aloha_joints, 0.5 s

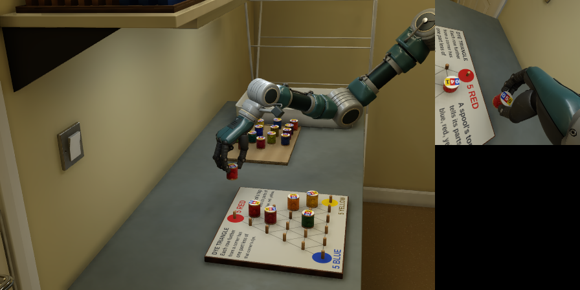R joints 34 31 4 75 22 -72 4, 649 -431 120, 4 -2 -100, 96 -27 4, 25, tips 15 27 124, 24 66 126, 6 67 125, -10 43 55, -22 42 51. Torso joints 791. Base. Camera 1589 512 708, -64 -68 -37, -72 69 -4
[0.588, 0.539, 0.062, 1.304, 0.384, -1.259, 0.063, 0.26, 0.015, 0.027, 0.124, 0.024, 0.066, 0.126, 0.006, 0.067, 0.125, -0.010, 0.043, 0.055, -0.022, 0.042, 0.051, 0.791, 0.000, 0.000, 0.000]

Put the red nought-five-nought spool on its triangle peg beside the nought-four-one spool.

[0.783, 0.413, -0.069, 1.073, 0.350, -1.172, 0.002, 0.10, 0.016, 0.039, 0.121, 0.023, 0.061, 0.124, 0.005, 0.062, 0.123, -0.010, 0.044, 0.055, -0.021, 0.042, 0.051, 0.791, 0.000, 0.000, 0.000]
